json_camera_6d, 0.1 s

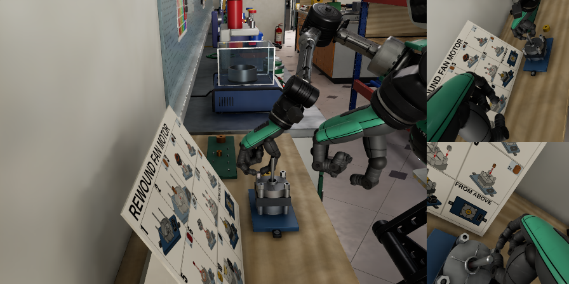R 108 81 894, 9 95 31, -99 4 17, 1, tips 14 35 107, 18 57 108, 6 44 63, -10 41 57, -21 40 52. L 188 60 541, 1 92 39, 69 28 -67, 8, tips 17 -30 106, 18 -64 108, 6 -43 75, -10 -40 66, -22 -39 60. Base. Camera 1363, -3 -92 -39
{"right": {"position": [0.108, 0.081, 0.894], "rotation": [-0.146, 0.323, -0.935, -0.985, 0.038, 0.167], "gripper": 0.001, "thumb": [0.014, 0.035, 0.107], "index": [0.018, 0.057, 0.108], "middle": [0.006, 0.044, 0.063], "ring": [-0.010, 0.041, 0.057], "little": [-0.021, 0.040, 0.052]}, "left": {"position": [0.188, 0.060, 0.541], "rotation": [0.721, -0.281, 0.634, 0.693, 0.275, -0.666], "gripper": 0.008, "thumb": [0.017, -0.030, 0.106], "index": [0.018, -0.064, 0.108], "middle": [0.006, -0.043, 0.075], "ring": [-0.010, -0.040, 0.066], "little": [-0.022, -0.039, 0.060]}, "base": [0.000, 0.000, 0.000]}

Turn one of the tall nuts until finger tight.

{"right": {"position": [0.109, 0.081, 0.894], "rotation": [-0.145, 0.328, -0.933, -0.985, 0.041, 0.168], "gripper": 0.000, "thumb": [0.020, 0.056, 0.093], "index": [0.023, 0.037, 0.094], "middle": [0.006, 0.045, 0.063], "ring": [-0.010, 0.042, 0.056], "little": [-0.021, 0.041, 0.052]}, "left": {"position": [0.188, 0.060, 0.540], "rotation": [0.720, -0.282, 0.634, 0.694, 0.276, -0.666], "gripper": 0.009, "thumb": [0.017, -0.030, 0.106], "index": [0.018, -0.063, 0.108], "middle": [0.007, -0.043, 0.074], "ring": [-0.009, -0.040, 0.066], "little": [-0.021, -0.039, 0.060]}, "base": [0.000, 0.000, 0.000]}
